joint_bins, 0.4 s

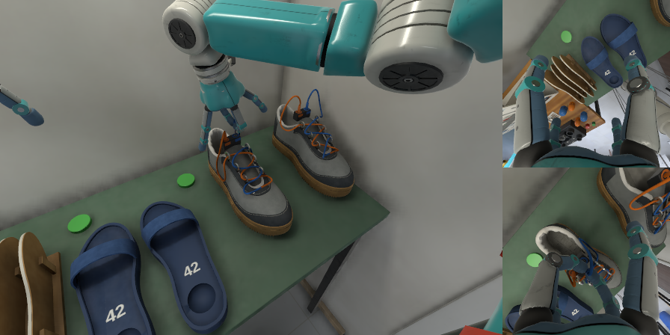R joints 42 22 -36 68 28 -101 -146, 510 -273 163, -2 -27 -96, -100 5 0, 1, tips 0 -7 111, 75 0 122, 0 8 111, -83 0 119. L joints 74 30 -69 84 -101 89 -23, 480 88 312, 0 0 -100, 0 -100 0, 126, tips 0 73 123, 73 0 123, 0 -73 123, -73 0 123. Torso joints 665. Base. Head -36 44. Camera 142 -48 462, 58 -42 -70, -59 -81 0

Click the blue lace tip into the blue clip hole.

127 128 129 125 129 132 126 0 128 128 128 128 128 128 128 128 128 128 128 128 128 128 128 128 128 128 128 255 128 128 128 128 128 128 128 128 128 128 128 128 128 128 128 128 128 128
